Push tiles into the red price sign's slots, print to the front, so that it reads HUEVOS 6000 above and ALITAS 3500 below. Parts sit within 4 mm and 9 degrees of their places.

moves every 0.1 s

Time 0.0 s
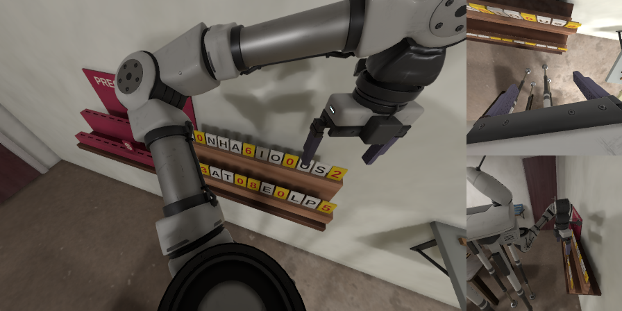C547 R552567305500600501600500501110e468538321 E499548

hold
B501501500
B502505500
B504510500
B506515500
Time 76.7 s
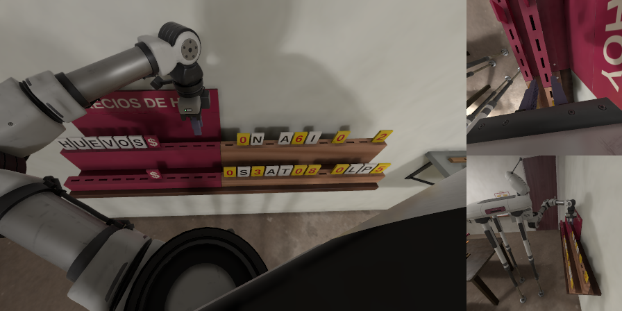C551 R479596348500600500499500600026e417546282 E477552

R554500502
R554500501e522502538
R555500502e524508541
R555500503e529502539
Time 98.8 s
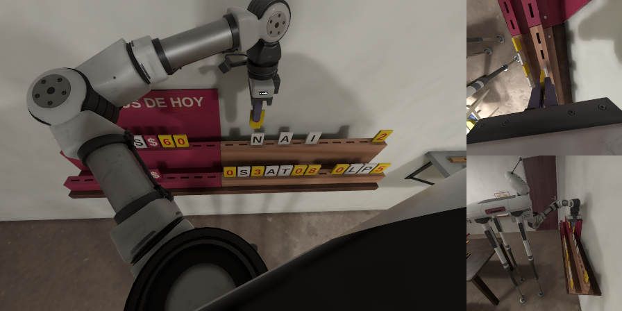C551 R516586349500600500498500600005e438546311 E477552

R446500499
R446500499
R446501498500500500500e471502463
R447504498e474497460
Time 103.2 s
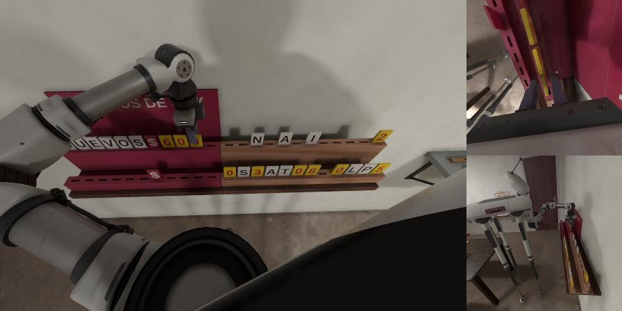C551 R471605348500600500499500600026e412556279 E477552

R513478492
R523487485
R531498479
R538507475
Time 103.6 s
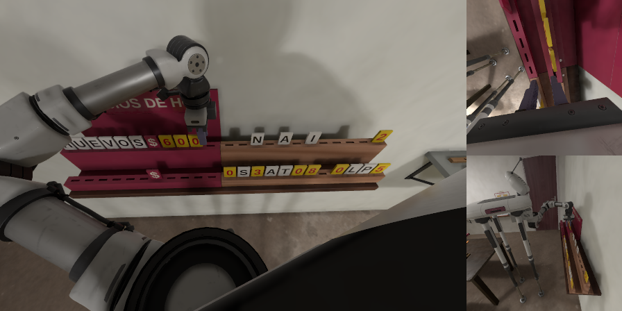C551 R482600341500600500499500600026e414551280 E477552

R540513474
R536520476
R529526480
R520535486
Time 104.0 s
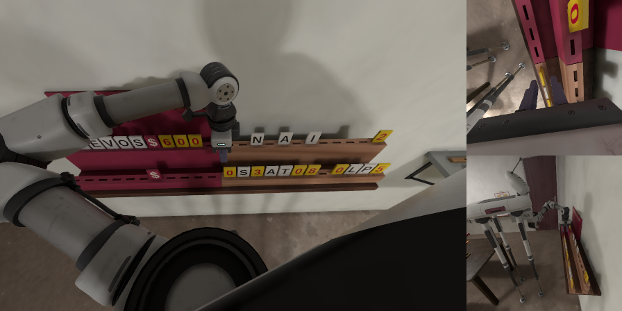C551 R496610331500600500499500600026e417551286 E477552

R513540492
R506536496
R503529498
R501522499
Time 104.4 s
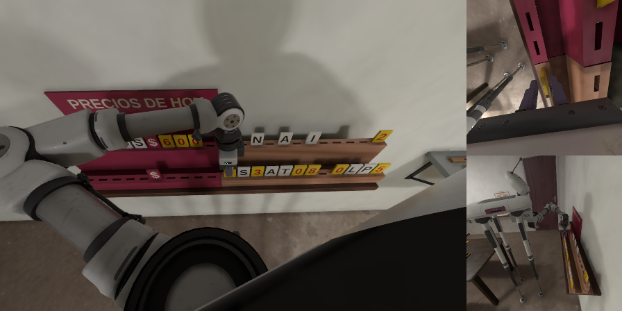C551 R498624329500600500499500600026e417557290 E477552

R500516500
R500508500
hold
hold
R500500500500500500474
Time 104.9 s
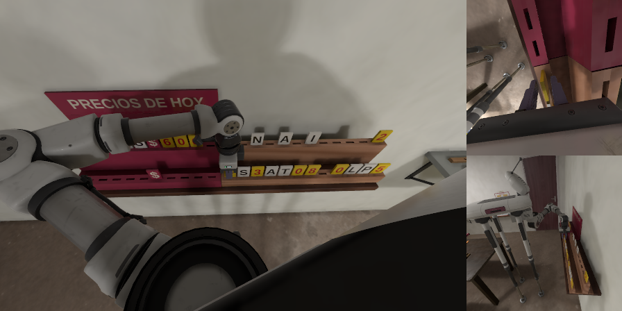C551 R498627329500600500499500600026e417559290 E477552

hold
hold
hold
hold
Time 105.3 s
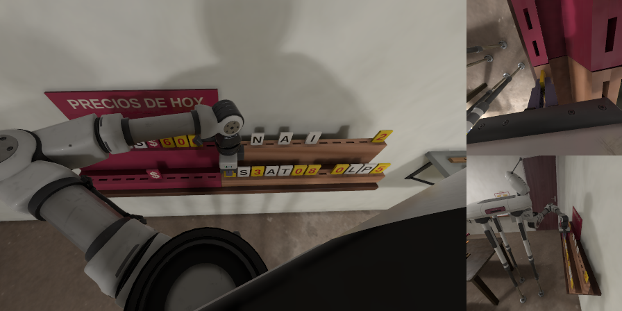C551 R498628329500600500499500600005e417559290 E477552

hold
R500498500
R500492500
R500484500
R499474500
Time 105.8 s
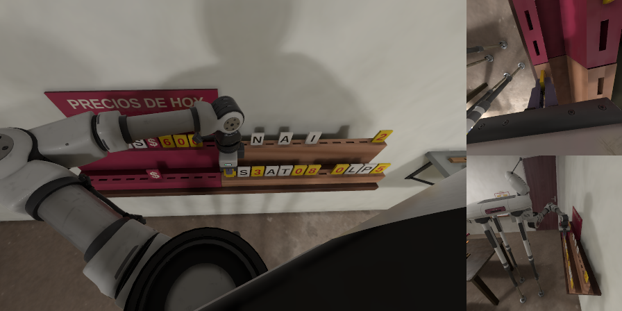C551 R498624329500600500499500600005e417557290 E477552

R498465502
R494457506
R490453512
R484455519
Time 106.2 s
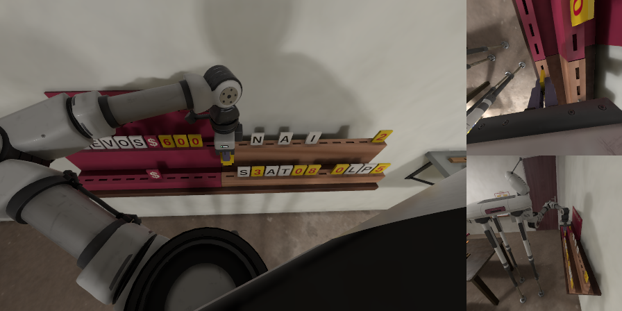C551 R496606332500600500499500600005e417550286 E477552

R480461524
R477470526
R477480526
R480494523
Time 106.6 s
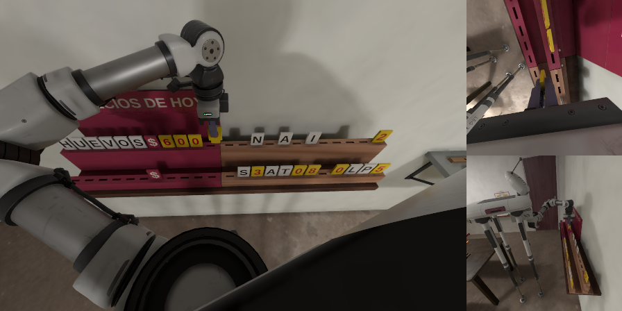C551 R487593343500600500499500600005e418547285 E477552

R485507518
R490519512
R495526507
R498524503
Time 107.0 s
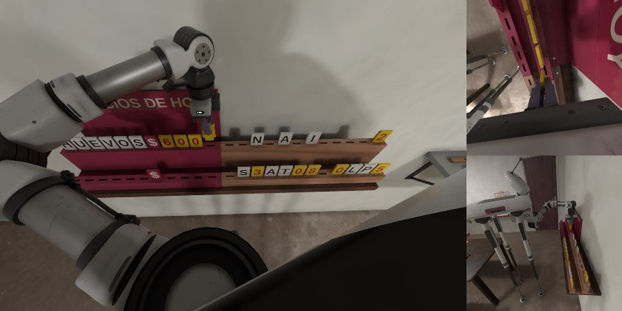C551 R482599348500600500499500600005e417551286 E477552

R500516500
R500508500
hold
hold
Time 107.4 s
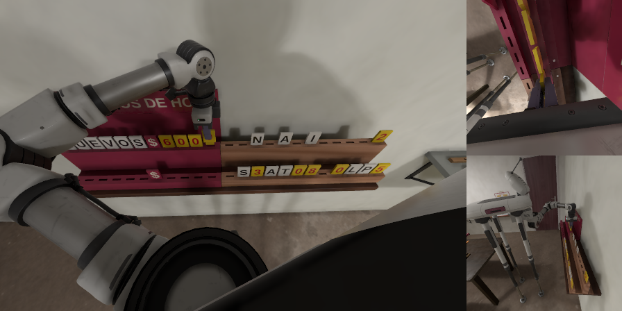C551 R482604349500600500499500600005e416553286 E477552

hold
R500501499
R501503499
R501506500
R500508500
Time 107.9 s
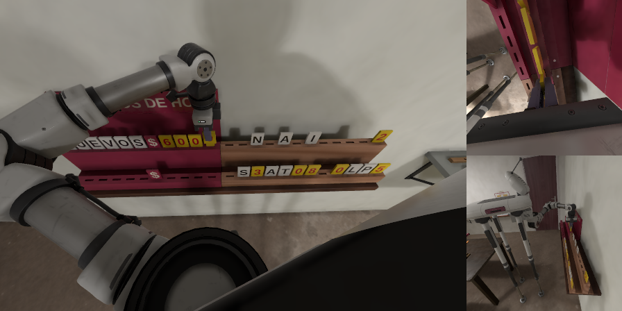C551 R482606348500600500499500600005e416554286 E477552

R500509500
R500510500
R500511500
R500510500
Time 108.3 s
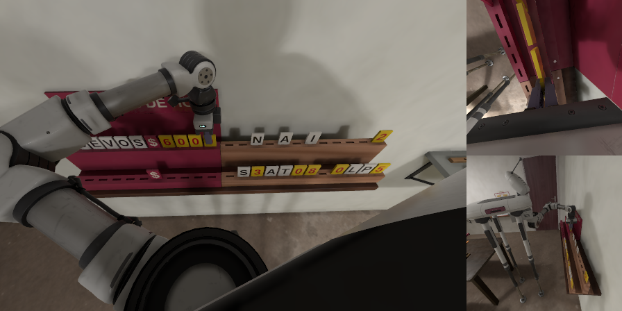C551 R482609349500600500499500600005e416555287 E477552

R500506500
hold
hold
R500501501500500500500
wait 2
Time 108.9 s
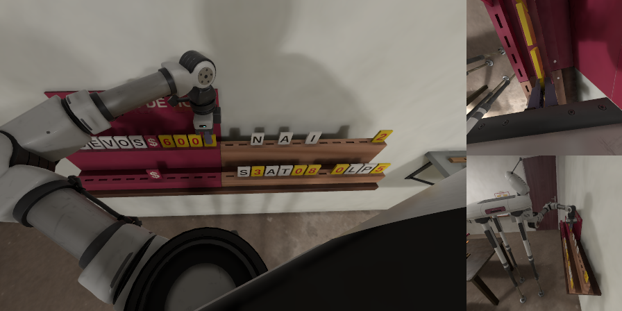C551 R482609349500600500499500600005e416555287 E477552

hold
R500500500
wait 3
R500500500500500500511
hold
hold
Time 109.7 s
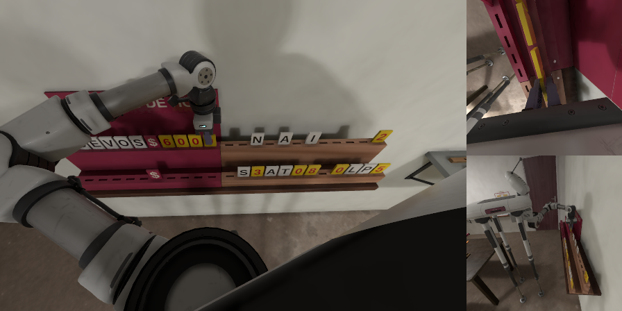C551 R482609348500600500499500600016e416555286 E477552

hold
R500498500500500500510
R500492500
R502485499
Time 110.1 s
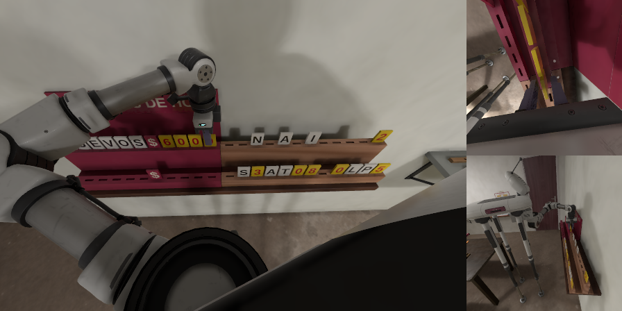C551 R482607348500600500499500600026e416555286 E477552

R507478497
R514476495
R524484491499500500500
R534494488
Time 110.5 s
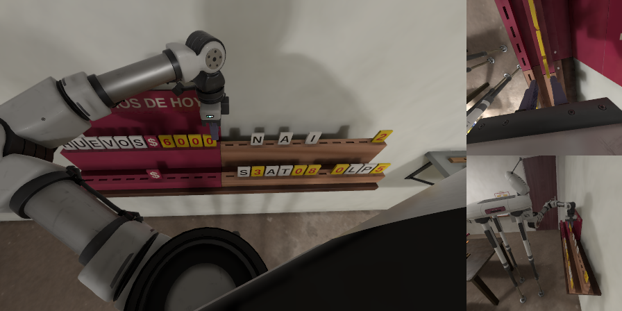C551 R490599345500600500499500600026e419550288 E477552

R543502486
R547506484
R548508483
R548508483e523497529
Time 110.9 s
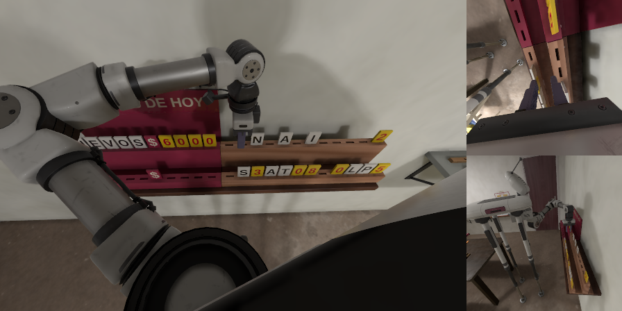C551 R510601338500600500499500600026e427546298 E477552

R547508483e525510535
R544511484e527512534
R538517487
R531524489
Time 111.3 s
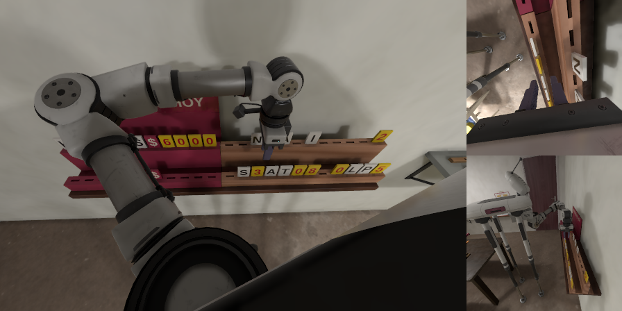C551 R528607332500600500499500600026e438548312 E477552

R521532493
R513537496
R507534498
R503528499
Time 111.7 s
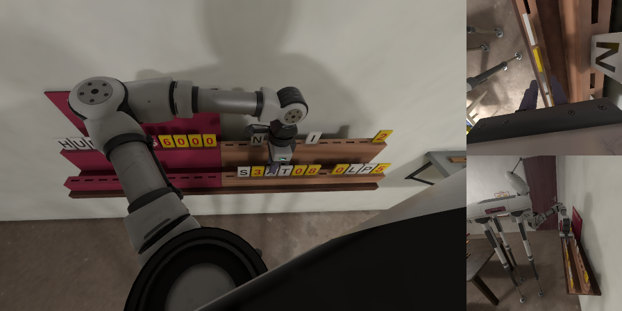C551 R533622330500600500499500600026e443553318 E477552

R501521499
R500515499
R500508500
hold
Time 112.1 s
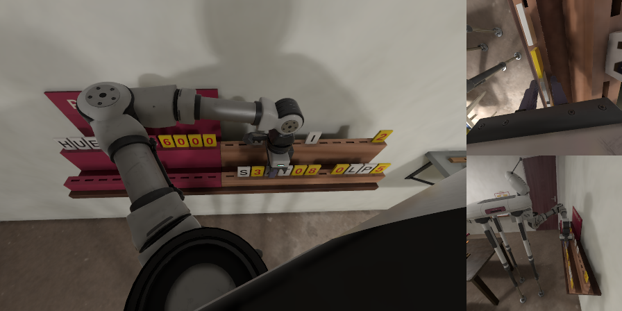C551 R533627330500600500499500600026e444556319 E477552

hold
R500499500500500500474
hold
hold
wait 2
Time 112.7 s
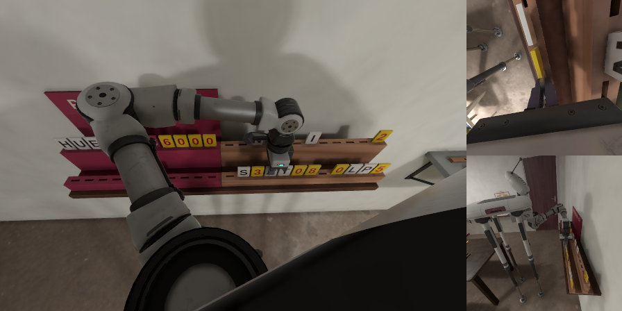C551 R533627330500600500499500600006e444556319 E477552

hold
hold
R500496500
R500488500
R500476500
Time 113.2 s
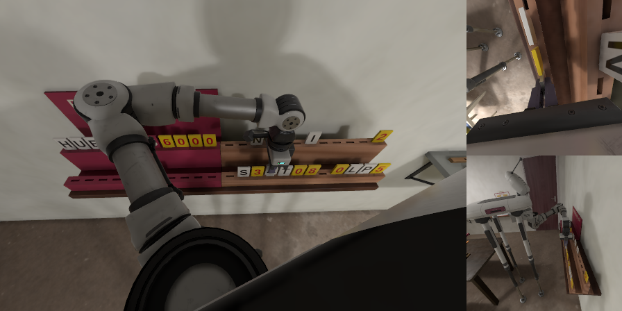C551 R533624330500600500499500600005e444555319 E477552

R500466500
R497462500
R494463500
R485470499
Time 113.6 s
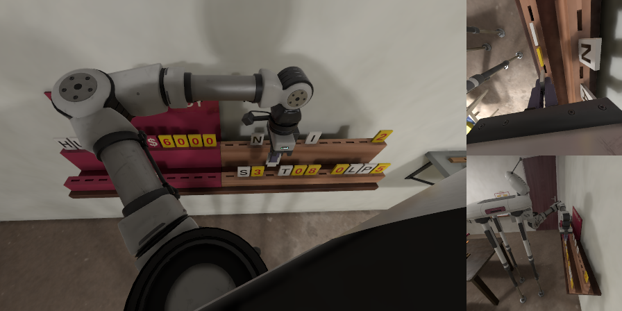C551 R532608330500600500499500600005e442548315 E477552

R473481499
R460491499
R450497498
R445500498
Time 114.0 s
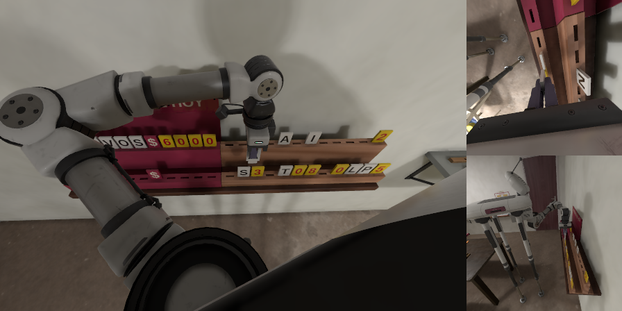C551 R513604329501600500499500600005e429549303 E477552

R444501498
R445501498
R445500498
R445500498
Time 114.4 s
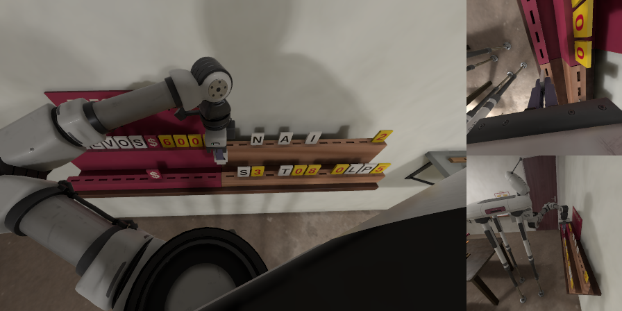C551 R489604329501600500499500600005e414556283 E477552

R445500498
R444500498
R445500498e489498451
R445500499e493494454
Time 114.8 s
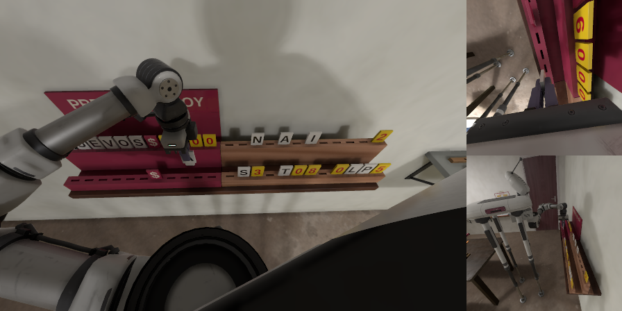C551 R465604328501600499499501600005e407560263 E477552

R445499499
R445500498501500500500e497506465
R445501498e501493465
R444500498e502493471
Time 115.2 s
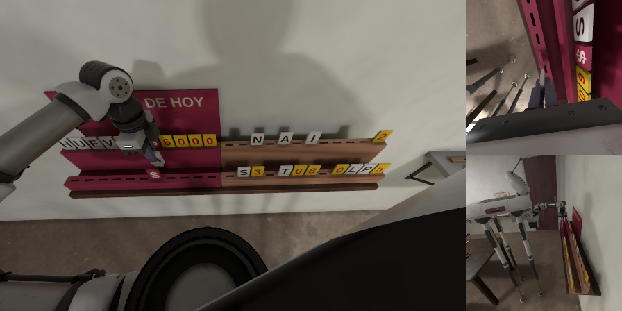C551 R441604328501600500499500600005e405560246 E477552

R444499498
R445500499
R445500499
R445500498
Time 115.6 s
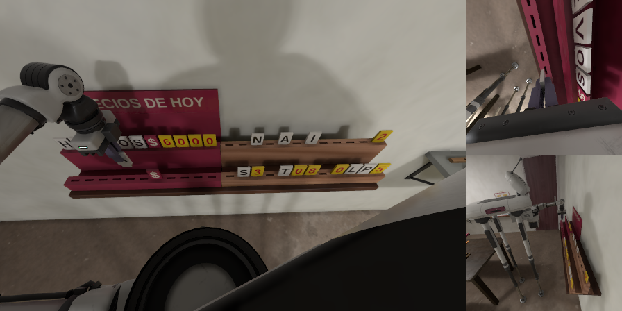C551 R417604327501600500499500600005e405561239 E477552

R445500498
R444500499
R444500499
R445502499
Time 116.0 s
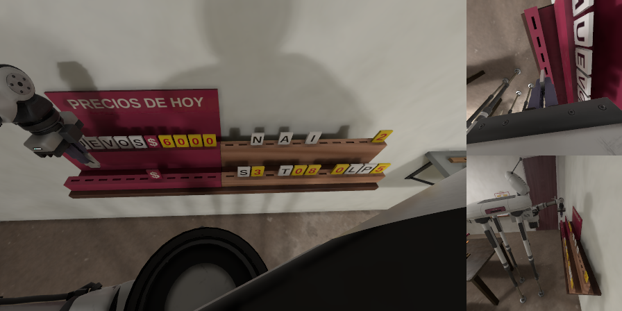C551 R393604327501600500499500600005e405563238 E477552

R445505499
R448511499
R452519499
R462526500
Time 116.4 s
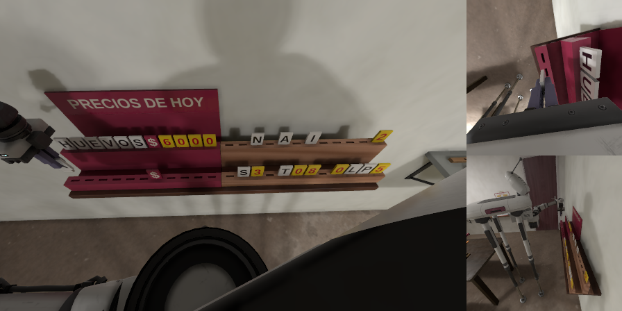C551 R371610326501600499499501600005e405566242 E477552

R475531501
R488529502
R497522501
R500512501
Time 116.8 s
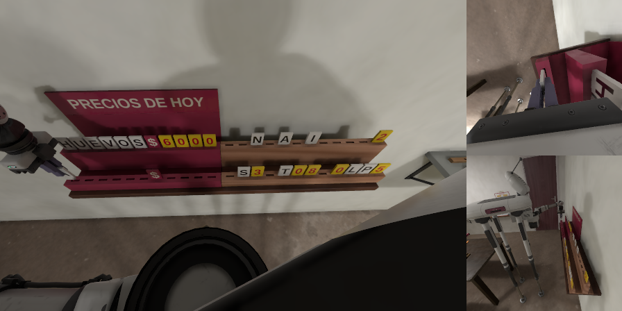C551 R366621326500600499499501600005e404571244 E477552

hold
hold
R501501500
R501502500
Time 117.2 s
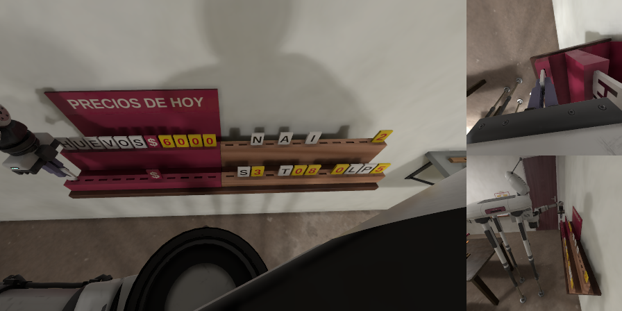C551 R366622326500600499499501600005e404572244 E477552

R501504501
R500507501
R500510500
R500511500
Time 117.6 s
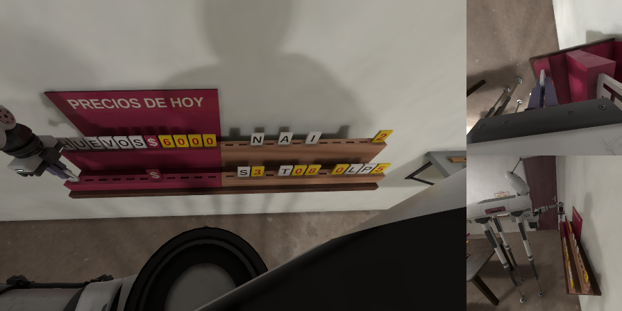C551 R366625326500600500499500600005e404573244 E477552

R500511500
R500512500
R500512500
R500510500
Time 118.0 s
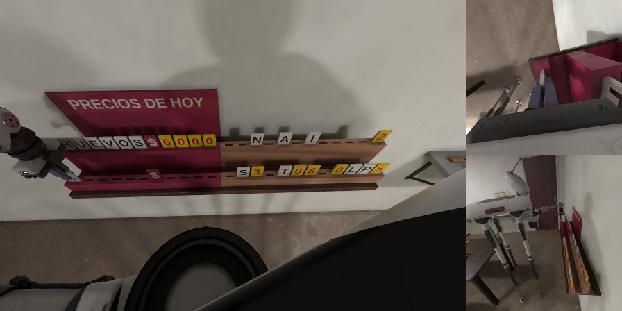C551 R366627327500600500499500600005e403575244 E477552

hold
hold
R499502501
hold
hold
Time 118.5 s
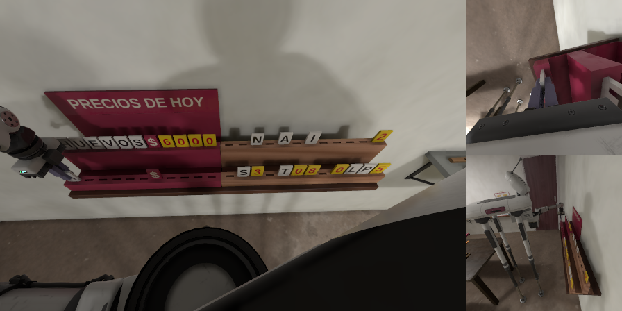C551 R366627326500600499499501600005e404574244 E477552

hold
R500500500500500500500
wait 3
R500500500500500500511
hold
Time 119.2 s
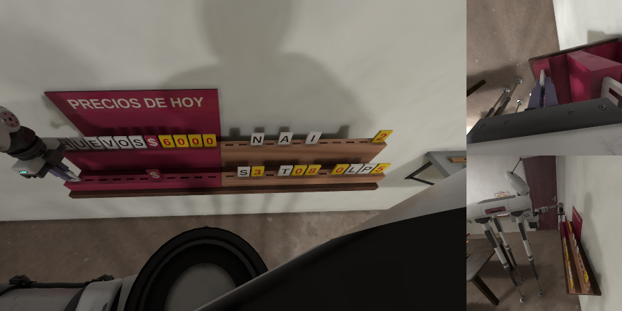C551 R366627326500600499499501600005e404574244 E477552

hold
hold
hold
hold
R500498500500500500510
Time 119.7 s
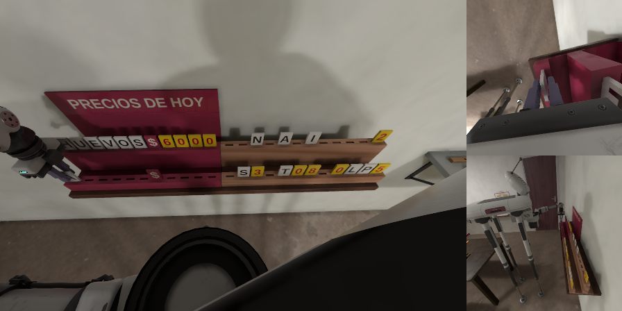C551 R366627326500600499499501600016e404574244 E477552

R500491500501500500500
R503482500
R510474500
R520473500
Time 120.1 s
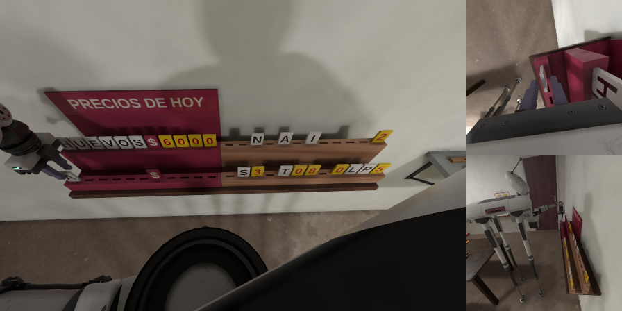C551 R368620326500600500499500600026e404571243 E477552

R535481501
R547490502
R553496501
R556499501
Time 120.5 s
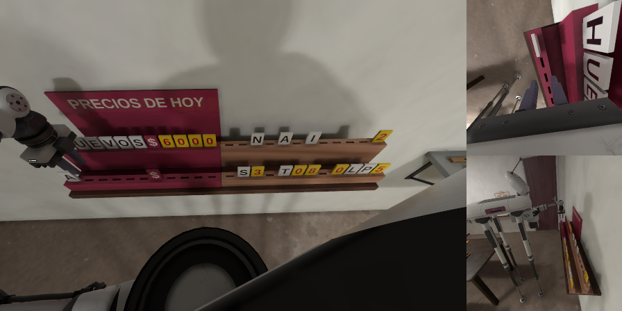C551 R386615327500600500499500600026e405568238 E477552

R558500502
R558500502
R558501502
R558501502
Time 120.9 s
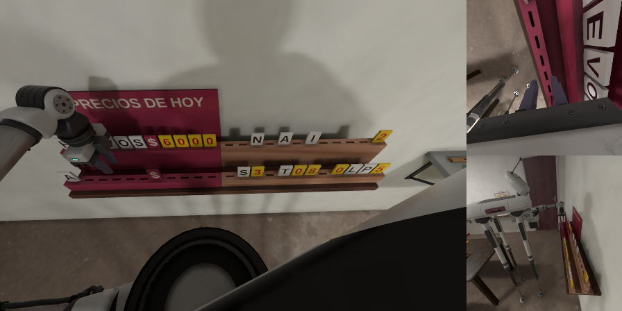C551 R411615327500600500499500600026e405567237 E477552

R558500503e499500512
R557500502499500499500
R557500502
R557500502
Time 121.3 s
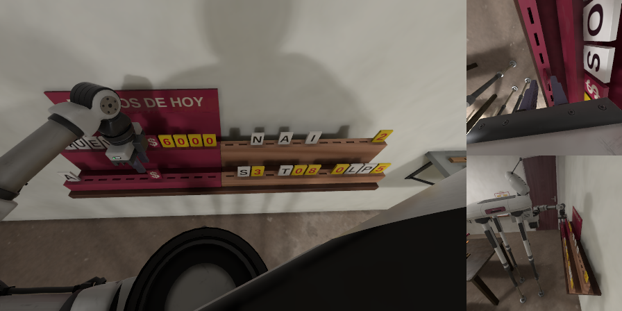C551 R436614328500600500499500600026e405565243 E477552

R557500502500500500500
R557500502
R557500502
R557500502
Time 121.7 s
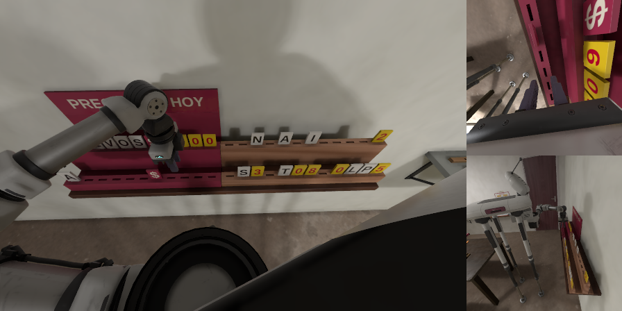C551 R460614328499600500499500600026e406561256 E477552

R557500502
R557500502
R557500502
R556500502
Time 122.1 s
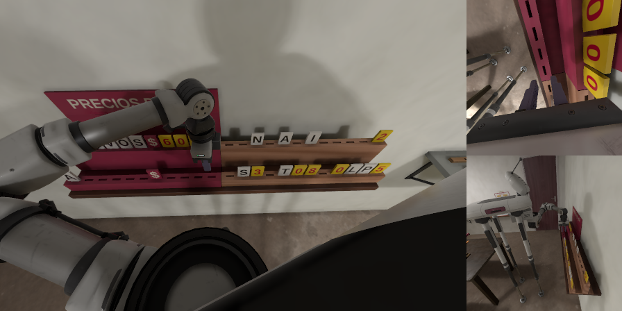C551 R485614329500600500499500600026e411556276 E477552

R556500502
R556500502e531493553
R557500502
R557501502
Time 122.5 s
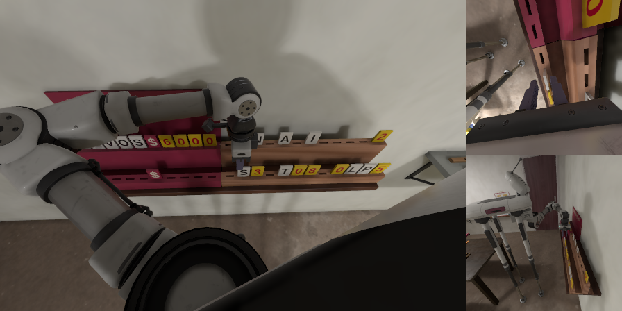C551 R510614329500600500499500600026e424552299 E477552

R556500502
R557500502
R557500502499500500500
R557500502
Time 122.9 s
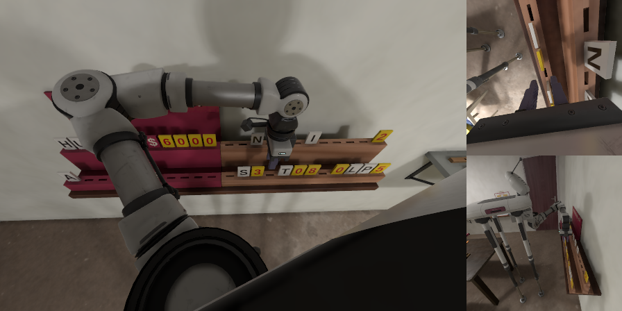C551 R534615330500600500499500600026e445548317 E477552

R556500502
R556500502
R557500502
R557500502
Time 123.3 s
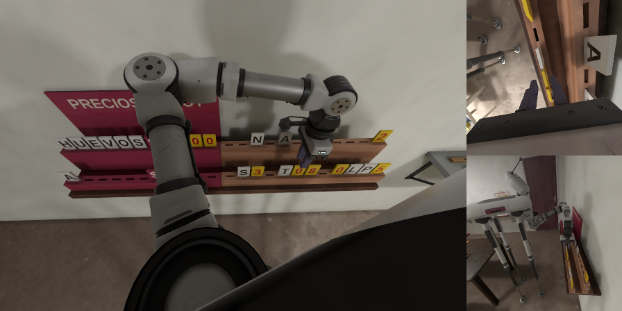C551 R559615330500600499499501600026e469547329 E477552

R557500502
R556500502
R556500502
R555501502
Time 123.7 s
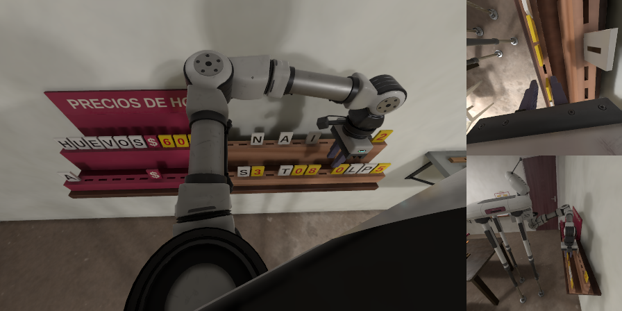C551 R584615331500600500499500600026e493549333 E477552

R550505502
R541512502
R528520502
R515525501
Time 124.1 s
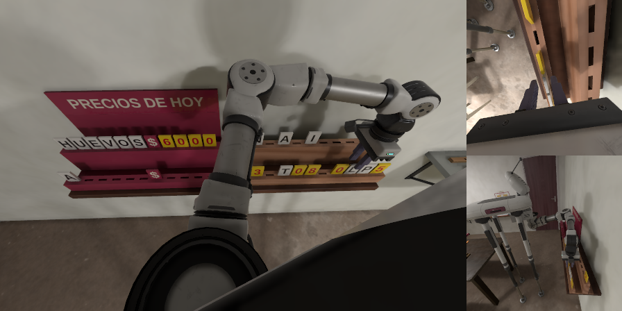C551 R602619331500600500499500600026e511553333 E477552

R506523501
R501517501
R499509500
hold
